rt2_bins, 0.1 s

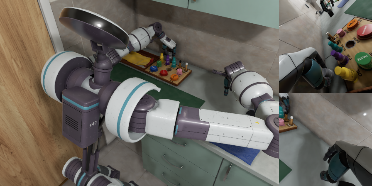R 716 -371 112, 0 0 -100, 100 7 0, 40, tips 21 28 153, 30 88 154, 6 88 155. L 973 169 59, 28 5 -96, -16 99 0, 18, tips 21 -31 153, 23 -82 155, 9 -56 79. Base. Camera -392 -560 1004, 59 46 -66, 58 -81 -5

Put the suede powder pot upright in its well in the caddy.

0 128 128 128 128 128 128 169 128 128 128 128 128 128 128 128 128 127 128 132 128 128 128 250 128 128 128 128 128 128 128 128 128 128 128 128
